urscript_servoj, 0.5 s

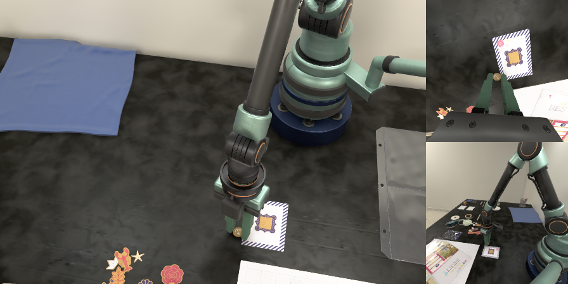R joints -27 28 125 27 0, 304 152 21, 0 0 -100, -44 90 0, 18. Camera 580 477 766, -36 -53 -76, -83 56 0
servoj([-0.4649, 0.4870, 2.1834, 0.4722, 0.0052])
rq_move(196)

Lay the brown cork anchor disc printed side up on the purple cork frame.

servoj([-0.5518, 0.4245, 2.3168, 0.4020, 0.0033])
rq_move(203)
